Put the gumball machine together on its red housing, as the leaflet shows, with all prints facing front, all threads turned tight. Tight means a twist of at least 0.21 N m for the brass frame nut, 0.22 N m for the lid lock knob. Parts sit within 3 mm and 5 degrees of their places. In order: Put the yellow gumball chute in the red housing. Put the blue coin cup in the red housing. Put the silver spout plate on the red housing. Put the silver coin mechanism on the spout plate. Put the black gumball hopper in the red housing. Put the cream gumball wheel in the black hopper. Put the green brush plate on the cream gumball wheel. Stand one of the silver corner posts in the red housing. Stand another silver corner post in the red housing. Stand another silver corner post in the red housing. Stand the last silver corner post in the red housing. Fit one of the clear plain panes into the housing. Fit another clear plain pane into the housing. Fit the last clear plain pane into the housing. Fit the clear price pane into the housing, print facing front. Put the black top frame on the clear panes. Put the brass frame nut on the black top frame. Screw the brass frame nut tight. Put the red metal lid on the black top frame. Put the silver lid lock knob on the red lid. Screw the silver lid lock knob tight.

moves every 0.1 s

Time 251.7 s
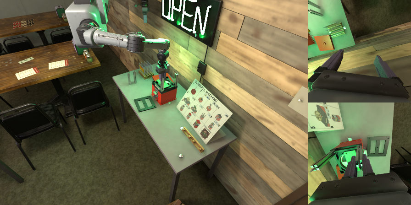C544 R515710537500600500413500451019e474608485 L476659712500600500495500600094e405568715

R500505500
R500505500
R500505500
R500504500
R500504500
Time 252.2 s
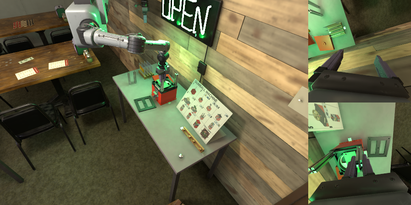C544 R515713537500600501413500451019e474610485 L476659712500600500495500600094e405568715

R500504500
R500500500
hold
R500500500500500500500
hold
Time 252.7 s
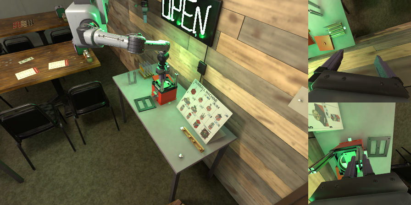C544 R515713537500600500413500451019e474610486 L476659712500600500495500600094e405568715

hold
hold
R500500500500500500512
hold
hold
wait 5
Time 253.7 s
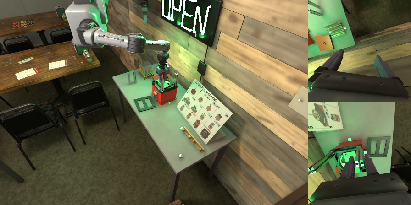C544 R515713537500600500413500451031e474610486 L476659712500600500495500600094e405568715

R500488500
R500475500
R499471501
R496473503
R485479512500501500500
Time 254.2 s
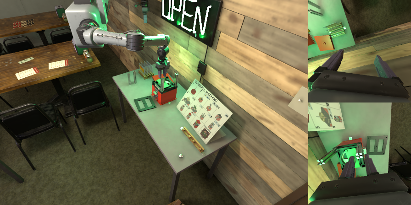C544 R514703538500600500413500451031e473604484 L476659712500600500495500600094e405568715

R473486521500503500503e500488503
R460495529499505501500e503490508
R453502533500506501505
R450511532500506500500
R449519527500506500503
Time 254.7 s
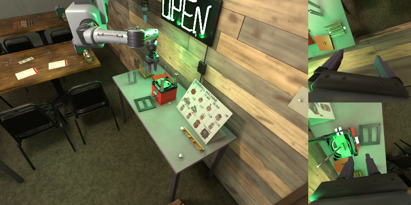C544 R492700553500600500409500459036e475603488 L476658712500600500495500600094e405568715

R449524525500507500500
R450526524500508501500e509521523
R451527525500506501500e509520530
R453527526500505500500
R453528528500504500500
